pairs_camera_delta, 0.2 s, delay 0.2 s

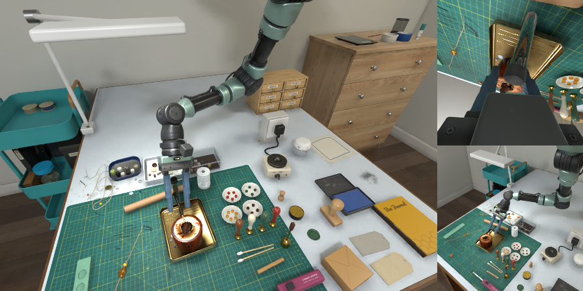R -108 161 579, 8 99 6, 88 -10 47, 36. Camera 554, 0 -78 -62

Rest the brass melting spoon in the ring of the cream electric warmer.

position x=+0 y=+0 z=+0 rotation rx=+0.5 ry=+0.0 rz=+0.1 grip=-36
